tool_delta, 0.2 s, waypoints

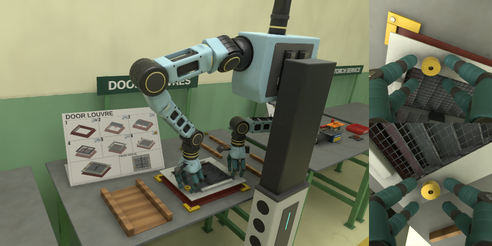R 282 624 1102, 8 100 1, -11 -1 99, 32, tips 19 -24 131, 19 24 131, -19 24 131, -19 -24 131. L 71 624 963, 5 100 7, -82 0 58, 33, tips 19 25 131, 19 -25 131, -19 -24 131, -19 25 131. Base. Camera 685, 3 35 94, 100 -9 0

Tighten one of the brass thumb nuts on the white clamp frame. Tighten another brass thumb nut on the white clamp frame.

R500504501495500430501t500500500i500500500m500500500r500500500 L502504500494500422501t500500500i500500500m500500500 B500500500
